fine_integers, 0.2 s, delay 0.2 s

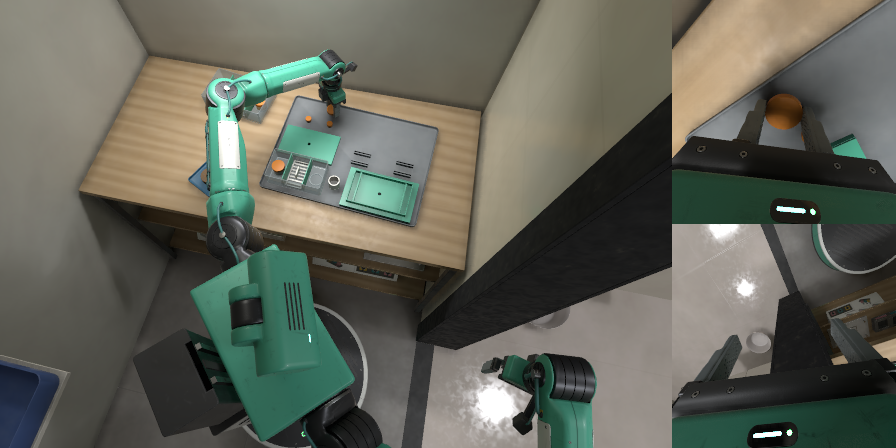R 434 -334 1092, 0 0 -100, -53 85 0, 110. L 583 657 833, 0 0 -100, -3 -100 0, 43. Base. Camera 111 -166 2014, 19 34 -92, 85 -52 -1
43363,-33440,109222,8711,-30142,-5,11000,58301,65732,83272,31392,-529,74,4281,0,0,0

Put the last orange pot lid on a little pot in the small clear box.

43370,-33437,109221,8712,-30145,-15,11000,58300,65729,84323,31392,-525,96,3280,-10,3,-1
